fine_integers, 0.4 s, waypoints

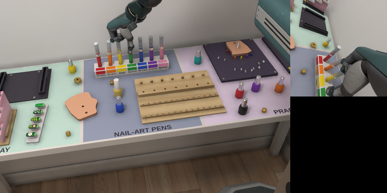R 459 463 110, 0 0 -100, 67 74 0, 13, tips 13 13 125, 21 41 64, 6 42 66. Base. Camera -391 500 674, 72 -9 -68, -17 -98 -5
45892,46269,11002,11257,29313,-22,1320,1327,1348,12454,2074,4148,6391,594,4188,6630,0,0,0

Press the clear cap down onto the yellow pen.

45464,46139,9402,10798,29504,-42,1390,1318,1338,12452,2089,4126,6353,595,4189,6701,-1,0,3
